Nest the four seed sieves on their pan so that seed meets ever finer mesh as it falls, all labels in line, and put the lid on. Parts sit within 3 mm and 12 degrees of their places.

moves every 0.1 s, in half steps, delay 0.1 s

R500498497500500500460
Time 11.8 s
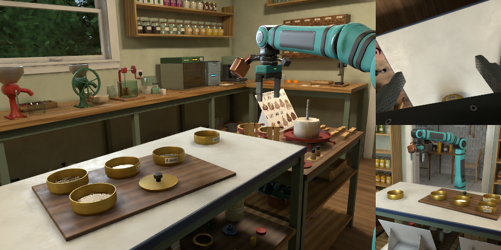C514 R578549540500600500427500431110

R481502493503496503460
R452508487507492507460
R415518480510488510460
R387524472511486511470
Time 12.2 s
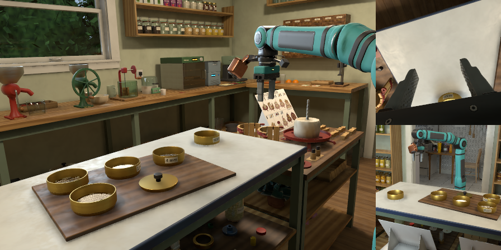C514 R572550538497600502430500429045

R368530468511486512500
R360530466511486512500
R358532464510488512500
R359532466509488511500
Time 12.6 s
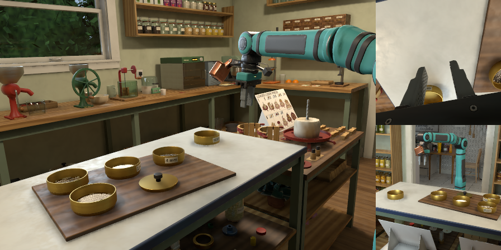C514 R550555534491599508435501424036

R360532464508488511500
R359532466507490510500
R358532467508490512500
R359532468506490510500
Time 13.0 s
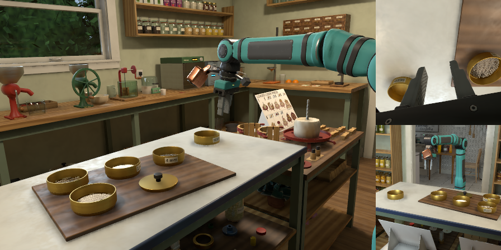C514 R527561528486598512440501420036

R358532466506490510500
R360534467506490510500
R359534467506490511500
R361532465506490512500
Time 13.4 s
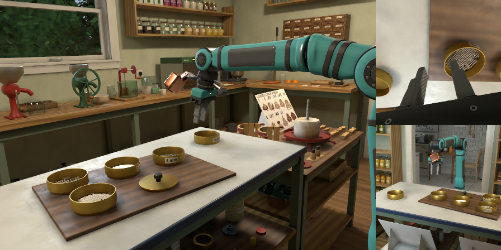C514 R504567523480597514445501417036

R359534466506490513500
R360534467506490513500
R360536468505488513500
R360536468505488513500
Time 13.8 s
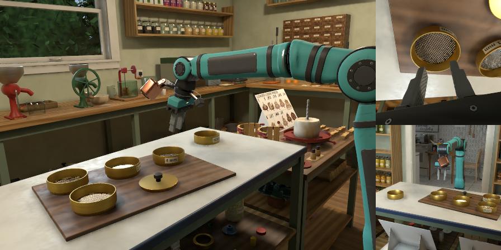C514 R481573518474595516450501414036

R360536469507486514500
R361536469507486515500
R372536473507486517500
R393534480506486515500
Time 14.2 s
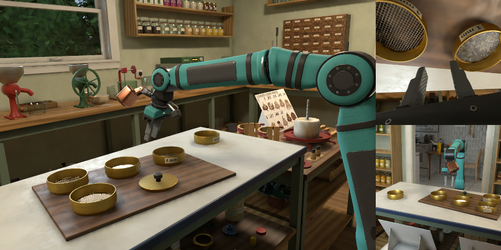C514 R458579513466592517456501410036

R427524487505490513500
R462512494
hold
hold
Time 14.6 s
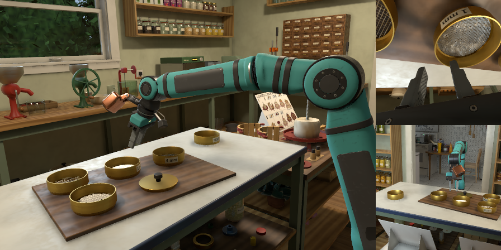C514 R448583511460590518460501408036

R502498500
hold
hold
hold
R504494499
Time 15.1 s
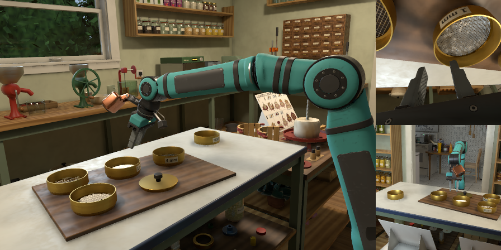C514 R448583511460590518460500408036

hold
hold
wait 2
E491510
E470535
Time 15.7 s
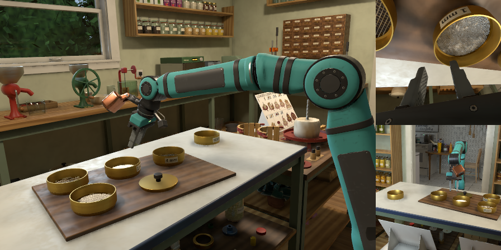C514 R449583511460590518460500408036

E442569
E417598
E406610
E413602
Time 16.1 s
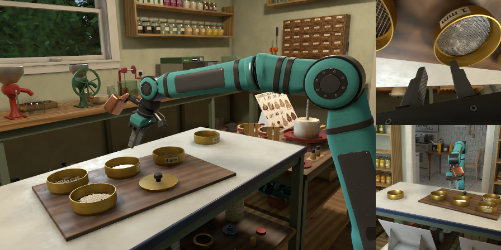C514 R449583511460590518460500408036

E437574
hold
hold
hold
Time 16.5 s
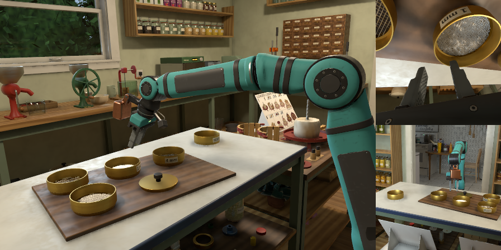C514 R449583511460590518460500408036

hold
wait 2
R503500501
R497520503
R492542508
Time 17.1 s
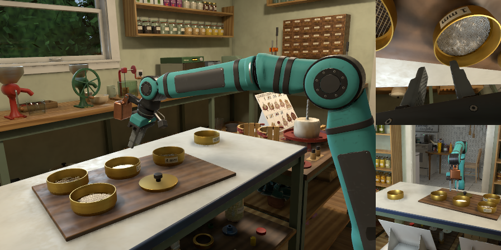C514 R449583511460590518460500408036

R487558510
R488562512
R489556509
R489546509
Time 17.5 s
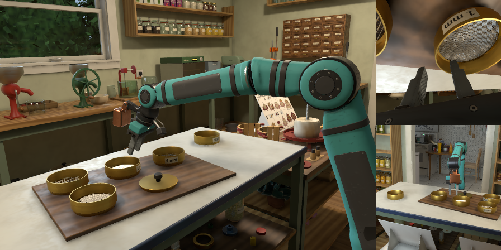C514 R446592513460590518460500408036

R490534507
R493526505
R496516502
hold
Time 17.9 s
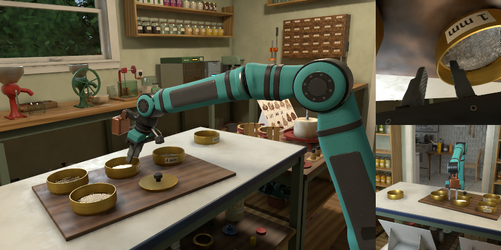C514 R444598514460590518460500408036

hold
R503498501500500500464
hold
hold
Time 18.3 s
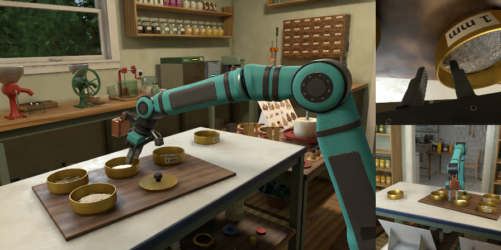C514 R444599514460590518460500408023

R502496499
hold
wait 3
R510468509500502500500
R524440520500506500500
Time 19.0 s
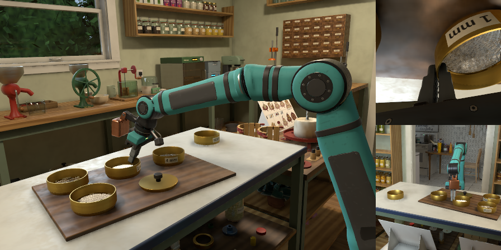C514 R444599515460590518460501408004

R548418545500514500500
R571416567498520501500
R587428587498522501500
R597440599500522500500
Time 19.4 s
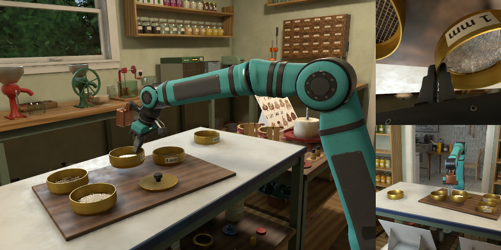C514 R452588522462590520453500411004

R600454605501522502500
R603466609500520500500
R604474610500518500500
R603478611500518500500
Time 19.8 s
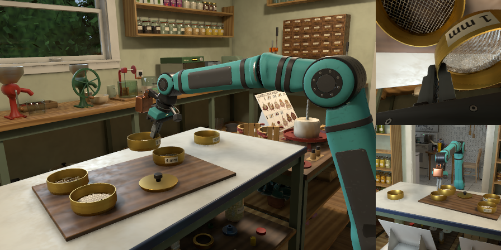C514 R470580541464590525442500418004

R603482611502518499500
R602486611502516499500
R603492612500516500500
R602496613500516500500
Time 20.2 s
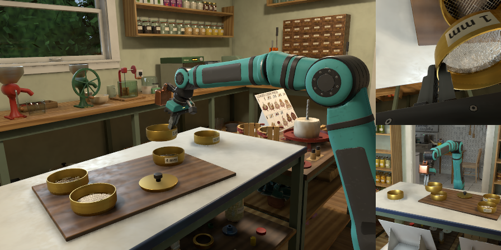C514 R484578557467590528436500423004

R603498612500516500500
R602500610500516500500
R603504610500518500500
R603506612500518500500
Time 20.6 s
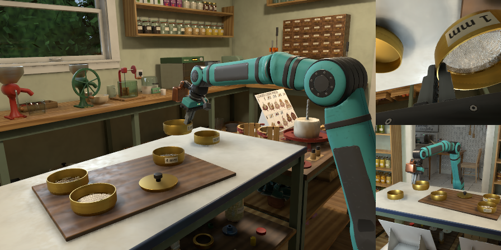C514 R501578576469590530429500429004

R602512610501520499500
R603514609503520500500
R603520607503522500500
R601526601502524501500
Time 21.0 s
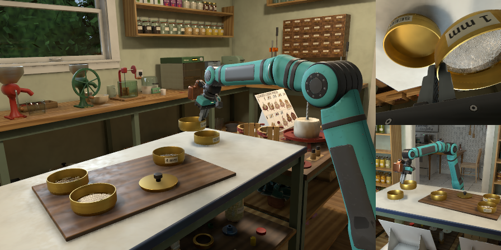C514 R518581595473590534422500438004

R585534583500524500500
R563538563500520500500
R539528536501514498500
hold
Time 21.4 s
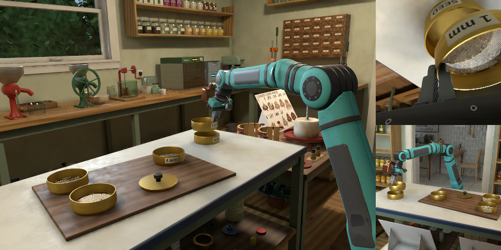C514 R531587608477590537415500448004

hold
hold
hold
R499498497499500502500
hold
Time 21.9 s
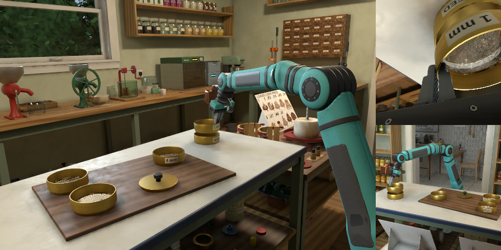C514 R533588610479590538414501450004

R499502497
R498512496
R498522496
R498526496
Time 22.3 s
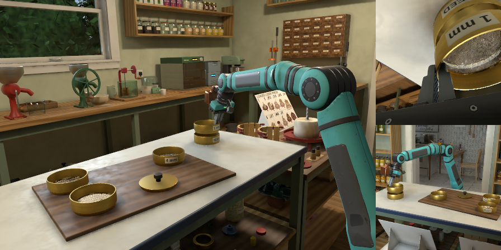C514 R533590610478590538414500450004

R499522497
R499518497
R500512496
hold
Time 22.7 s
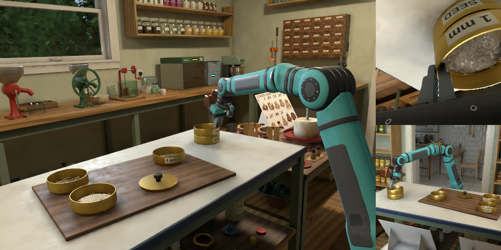C514 R532594610478590538414500450004

hold
R499496497
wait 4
R498496496
hold
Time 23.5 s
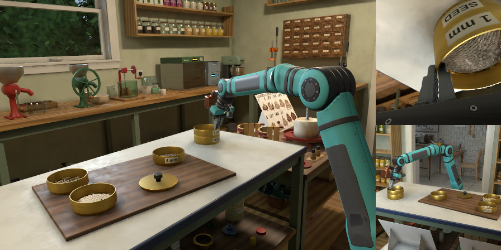C514 R532595609478590538414500450004

hold
R498496496500500500532
hold
hold
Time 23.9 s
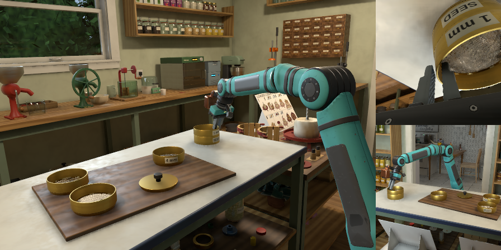C514 R532595609478590538414500450034

hold
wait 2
R495468488500496500500
R487440479500488500500
R469414454500476500500
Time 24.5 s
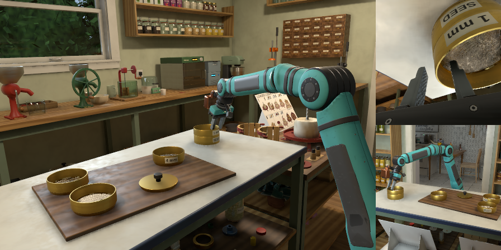C514 R531593609478590537414500449036

R452412429500464500500
R435424407500458500500
R425436390500456500500
R419452382500458500500
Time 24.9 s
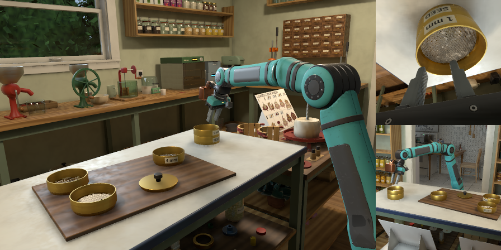C514 R524580598471590533425500433036

R416464376500460500500
R415472374500462500500
R415480373498464501500
R413486373498466501500
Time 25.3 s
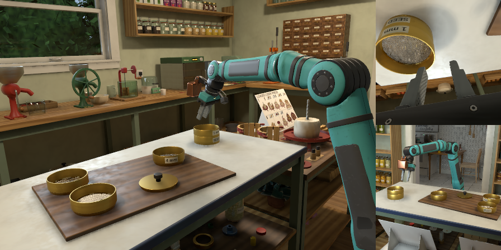C514 R510574578465590526442501418036

R414492372498468501500
R414494372500470500500
R415498373500470500500
R413500373498470501500
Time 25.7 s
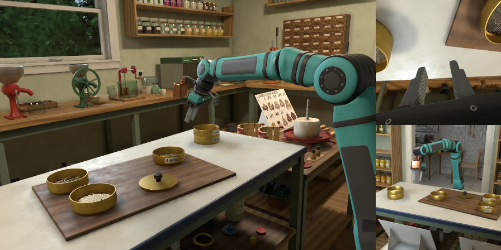C514 R496573558461590519458501409036

R414504374498470501500
R415506374498472501500
R416506372498472501500
R416508372498472501500
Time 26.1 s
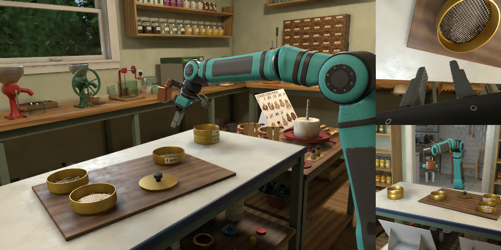C514 R482573538459590512473501404036

R416510373498472500500
R416512375500470500500
R418514374500470500500
R417516376500470500500
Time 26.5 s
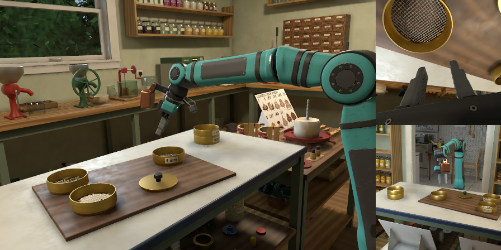C514 R468575517457590505489501401036

R417516374498470500500
R417516375498470500500
R418518376498468500500
R417520376498468502500
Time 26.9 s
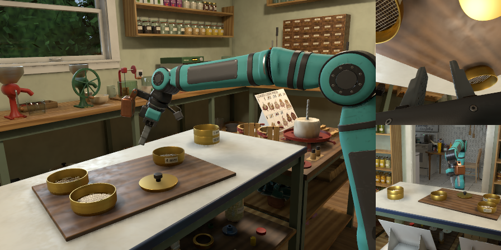C514 R454578497458591498506501400036

R418522376498466502500
R418524376498464500500
R419524375498460500500
R421526381500456500500
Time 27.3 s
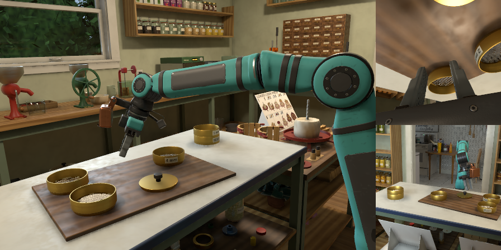C514 R441582477459591490526501403036

R429526389499454502500
R440524408499458502500
R455522430497466501500
R472516458498478499500
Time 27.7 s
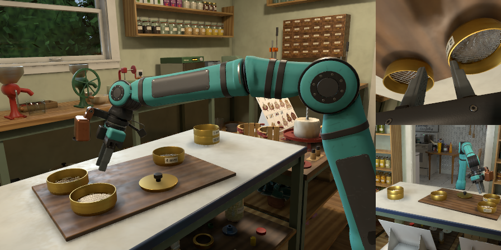C514 R428587458463591479550501414036

hold
R498500492
hold
R503498499
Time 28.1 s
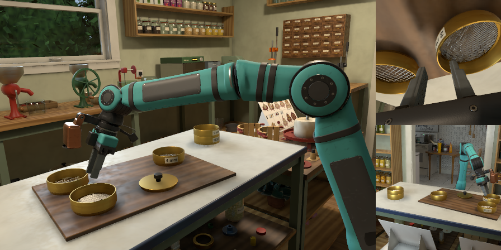C514 R426588456465591477555500416036

hold
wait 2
R505496503
hold
hold
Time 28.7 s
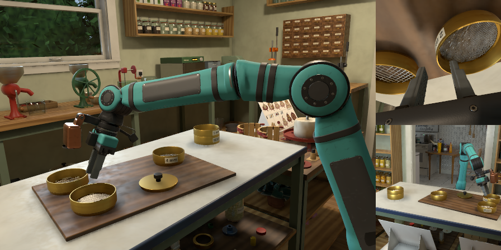C514 R426588456465591477555500416036

R504498501
hold
hold
hold
R496514495
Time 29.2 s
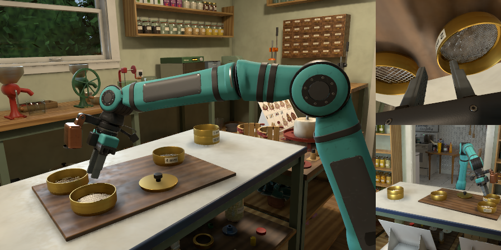C514 R427588456465591477555500416036

R488534490
R483548486
R482550488
R487540491
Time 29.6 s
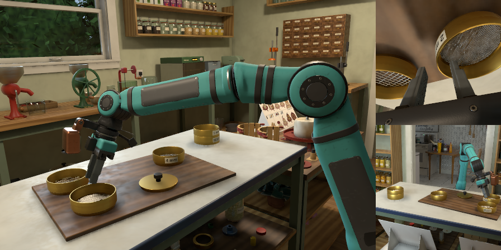C514 R424594454465591477555500416036

R491530492
R494516494
hold
hold
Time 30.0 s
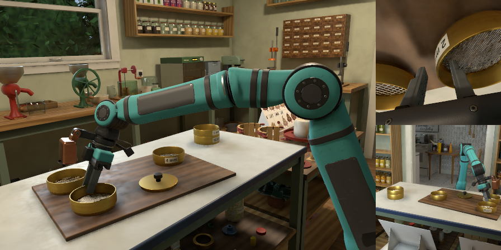C514 R422599453465591477554500416036

R503498499499500502464
hold
hold
hold
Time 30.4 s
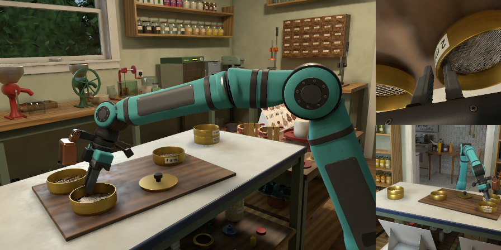C514 R422599453464590477555500416004

hold
hold
R514484516500510500500
R525472531500520500500
R541464552500532500500
